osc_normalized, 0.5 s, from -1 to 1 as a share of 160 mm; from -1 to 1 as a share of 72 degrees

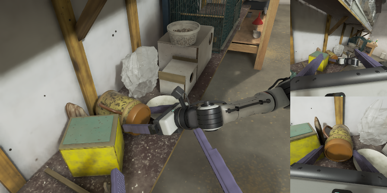R 648 -82 64, 91 -6 -41, -14 -98 -17, 121. L 425 196 310, 62 -78 -7, -72 -60 36, 128. Camera 324 369 583, 43 -67 -61, -87 -48 -9

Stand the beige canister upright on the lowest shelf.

[0.001, -0.003, 0.046, 0.013, 0.017, 0.003, -0.34, 0.000, 0.000, 0.000, 0.000, 0.000, 0.000, -1.00]
